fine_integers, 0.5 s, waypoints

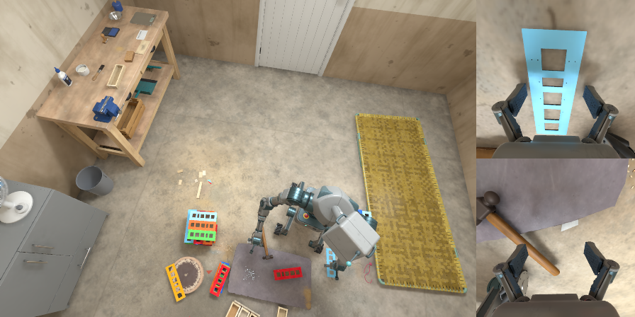R 431 -348 114, -1 0 -100, 0 -100 0, 96. L 327 351 8, -1 2 -100, 30 -95 -2, 96. Base. Camera 689 -406 2316, -39 -17 -90, -41 91 0
43129,-34838,11412,-31373,-8,94,9600,32664,35149,755,-30862,-4708,105,9592,0,0,0

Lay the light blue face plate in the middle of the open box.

43124,-34844,11372,-31367,-7,100,9600,32476,35210,311,-31028,-4733,43,6993,-3,-1,0
